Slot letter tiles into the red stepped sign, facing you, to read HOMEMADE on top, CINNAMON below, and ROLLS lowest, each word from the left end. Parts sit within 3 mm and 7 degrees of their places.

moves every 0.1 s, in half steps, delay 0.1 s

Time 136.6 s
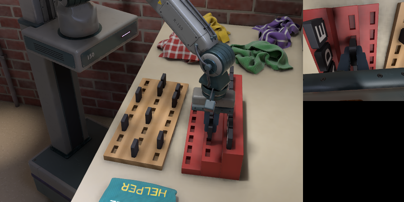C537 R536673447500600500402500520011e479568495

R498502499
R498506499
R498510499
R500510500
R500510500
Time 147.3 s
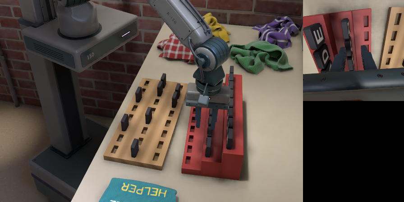C537 R531668448500600499402500521030e476562497

R476512615502502501500
R477514613502504501500
R479514614
R479514614500502500500
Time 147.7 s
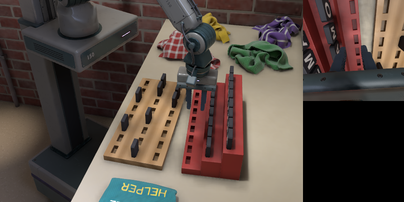C537 R527670471500600500403500523030e475550507

R477514613500502500500
R477514613502504501500
R477514613502504501500
R479514614
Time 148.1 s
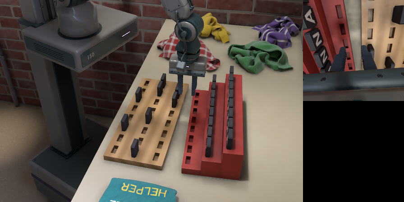C537 R522673493500600500403500525030e477543517

R480520606500502500500
R481530591
R488536558
R493536528502502501500
